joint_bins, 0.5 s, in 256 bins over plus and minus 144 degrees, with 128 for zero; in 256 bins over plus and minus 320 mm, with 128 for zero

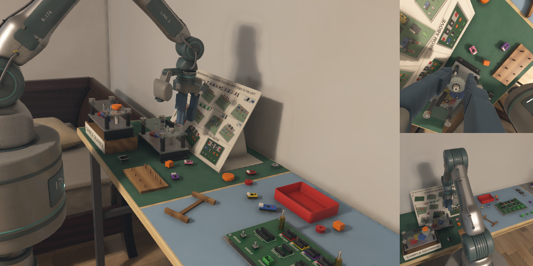R joints -22 35 100 3 49 -112, 529 217 948, -7 1 -100, -74 -67 5, 30. Torso joints 199. Base. Camera 461 -1022 1363, 10 93 -35, 99 -9 5

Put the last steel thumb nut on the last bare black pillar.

128 128 128 128 128 128 86 128 155 93 128
